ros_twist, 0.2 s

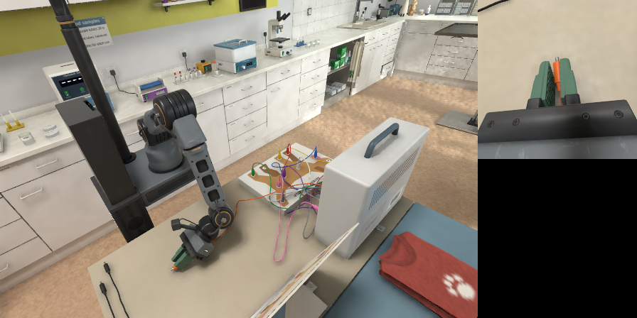R -126 -414 30, -84 10 -53, 12 99 0, 11. Base. Camera -221 -885 699, 49 65 -58, 75 -65 -8

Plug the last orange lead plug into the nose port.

twist: {linear: {x: 0.009, y: 0.001, z: 0.162}, angular: {x: 0.01, y: -0.02, z: -0.01}}
gripper: {position: 0.000}
cmd_vel: {linear: {x: 0.000, y: 0.000}, angular: {z: 0.00}}
